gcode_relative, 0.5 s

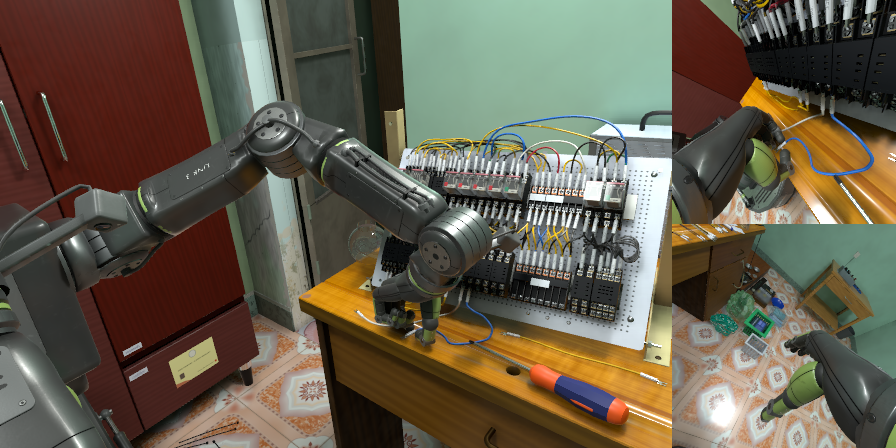R 522 32 165, 0 0 -100, 100 0 0, 96, tips 15 -12 123, 21 106 124, 4 106 125, -13 107 122, -28 104 102. L 422 477 -3, -1 -7 -100, 94 -34 2, 3, tips 17 -34 106, 18 -61 108, 7 -44 74, -10 -40 66, -21 -39 59. Camera 767 28 425, -68 63 -38, 71 69 -12

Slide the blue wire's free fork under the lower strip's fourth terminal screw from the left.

T2 G91 G1 X-0.3 Y-0.2 Z-1.3
